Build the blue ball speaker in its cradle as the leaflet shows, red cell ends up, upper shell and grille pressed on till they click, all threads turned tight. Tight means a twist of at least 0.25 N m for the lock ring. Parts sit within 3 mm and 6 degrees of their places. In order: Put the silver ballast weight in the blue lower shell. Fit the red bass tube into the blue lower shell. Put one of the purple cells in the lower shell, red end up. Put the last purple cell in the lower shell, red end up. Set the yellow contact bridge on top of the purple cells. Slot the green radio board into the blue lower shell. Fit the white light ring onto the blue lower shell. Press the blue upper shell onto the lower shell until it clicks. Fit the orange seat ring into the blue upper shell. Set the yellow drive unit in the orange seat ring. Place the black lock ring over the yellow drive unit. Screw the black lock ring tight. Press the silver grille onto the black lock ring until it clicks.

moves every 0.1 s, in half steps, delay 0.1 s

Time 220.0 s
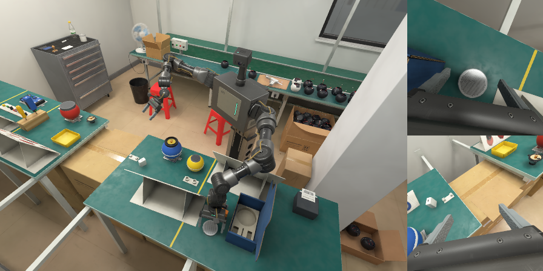C543 R404737553439564453439500579104e440670645 L523769362492594467403500522108e580679408

hold
hold
hold
hold
L499510509
L497522515500500500495
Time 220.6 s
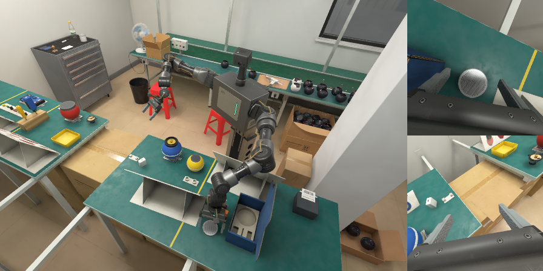C543 R404737553439564453439500579104e440670645 L523770363492594467403500522108e580680408

L499532519
L499534516500500500491
L502536516
L501532513500500500488
L504528512
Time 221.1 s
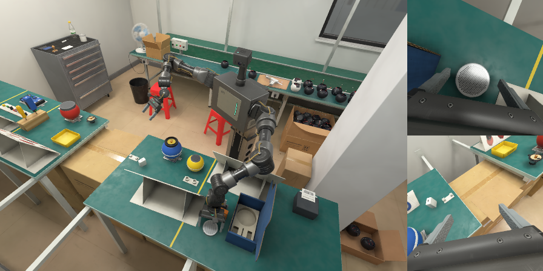C543 R404737552439564453439500579104e440670645 L523778366492594467403500522096e579684408

L502522508
L502514504
hold
hold
L502500501500500500460
L502500501500500500460
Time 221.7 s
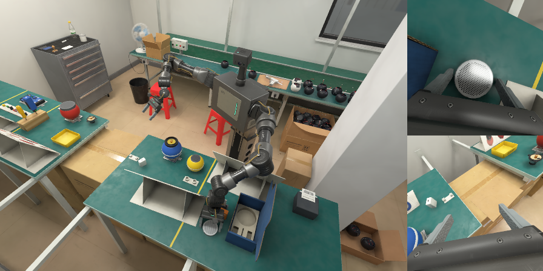C543 R404737552439564453439500579104e440670645 L523781367492594467403500522096e580686408

L500500500500500500460
L500498500500500500460
L500498500500500500490
L500498500500500500490
L500496500500500500490
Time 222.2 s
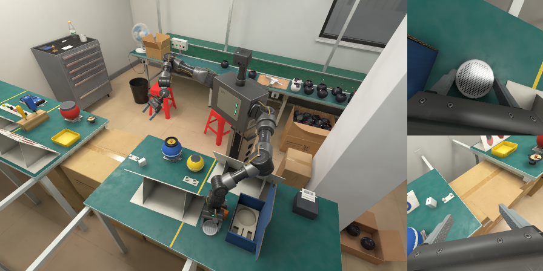C543 R404737552439564453439500579104e440670645 L523781367492594467403500522083e580686408

L498480496
L497458491
L497436483502502501500
L499420480505506503500
L508406491513514509500
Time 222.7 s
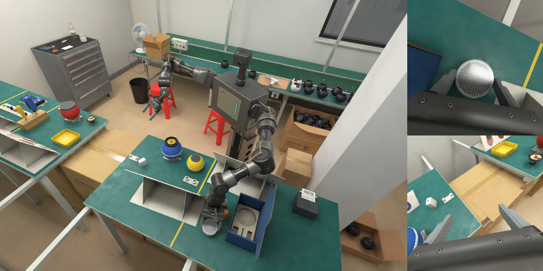C543 R404737553439564453439500579104e440670645 L523770365491594468403498524083e581680408

L521394509520522513500
L529392529522528517500e589442492
L531394547522532514500e588446498
L526402565521532512500e575454502
L517406579521534509500e562462505
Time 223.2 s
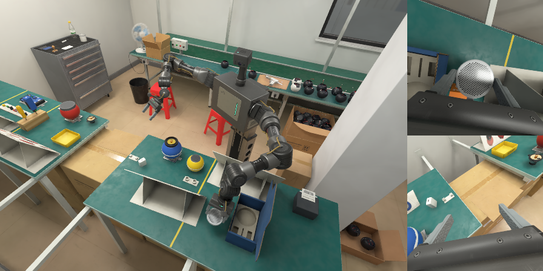C543 R404737552439564453439500579104e440670645 L529744372474596487412482543083e601667407

L504418592519534508500e546466507
L494426602519534508500
L483440609516534506500
L475450613514534504500
L466462616513536502500
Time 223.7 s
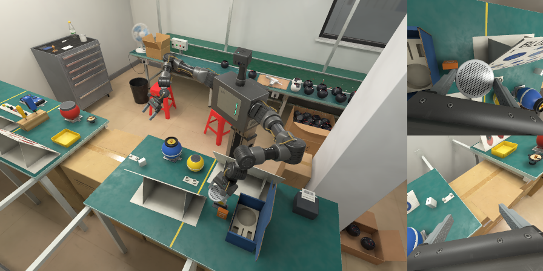C543 R404737553439564453439500579104e440670645 L526727399468594510430470565083e608661408

L458472616512536501500
L451482614509534501500e455480506
L446488613506534502500
L443492611503534499500
L441496610503534499500
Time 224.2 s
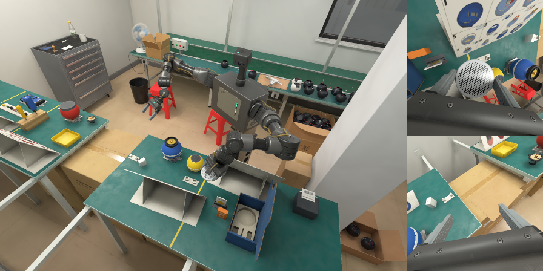C543 R404737552439564453439500579104e440670645 L515723423472593522449466579083e596656410

L440502604500532500500
L438506603497530501500
L435508601494528501500e410484527
L435508598493528503500
L432510599491528503500
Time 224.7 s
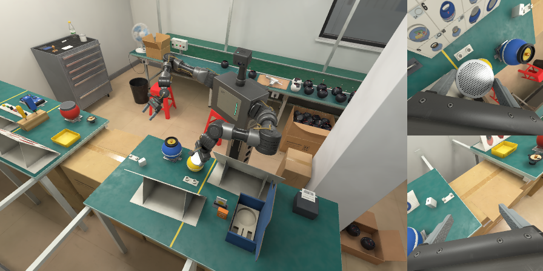C543 R404737552439564453439500579104e440670645 L499724448478594526470469590083e575653415

L431514596488526504500
L431516593487524506500
L429516592486522507500
L429516592484520509500e407488568
L427518591482518512500
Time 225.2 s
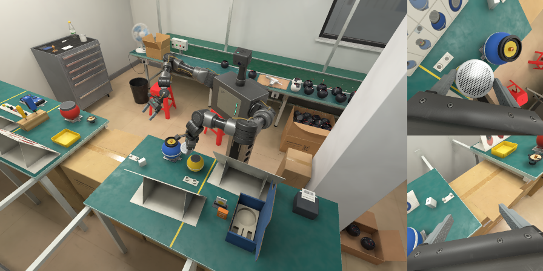C543 R404737552439564453439500580104e440670645 L482728470479596519490479597083e551651428

L426520590479516513500
L427520588478514514500
L430520580480512516500
L435520572482510517500
L453518553485506512500
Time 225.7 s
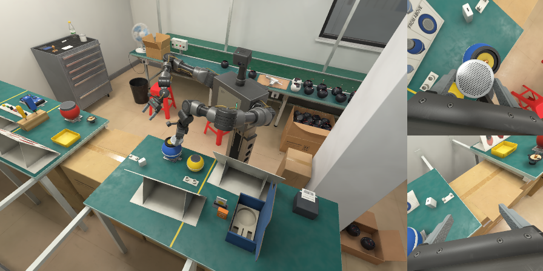C543 R404737553439564453439500580104e440670645 L464733491470595506504495600083e531651448

L472514532489502509500
L487508513
hold
hold
hold
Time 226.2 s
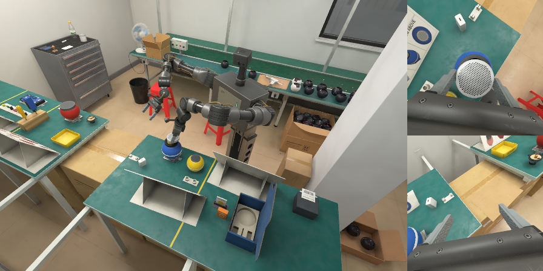C543 R404737552439564453439500579104e440670645 L460735495466594502505500600083e527652454

hold
hold
hold
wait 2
L493508500
L486516500
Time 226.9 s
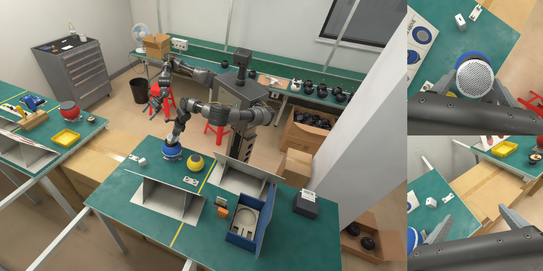C543 R404737553439564453439500579104e440670645 L460735495466594502505500600083e526652454

L483520501
L484516499501500503500
L490512501
L497508501
L500508500
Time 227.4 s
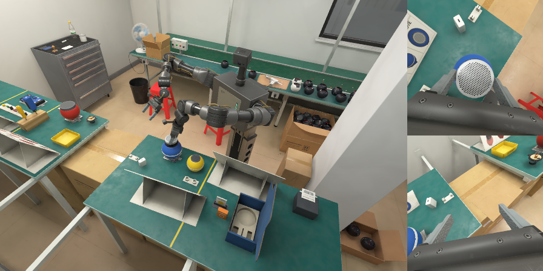C543 R404737553439564453439500579104e440670645 L457739495465594502505500600083e525655455

L501510498
L500510500
L500510500
hold
hold
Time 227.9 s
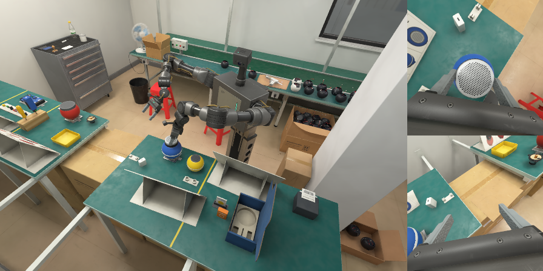C543 R404737553439564453439500579104e440670645 L457741495465594502505500600083e524657455

hold
L500508500
L500516500
L498524499
L496530499
L496536499
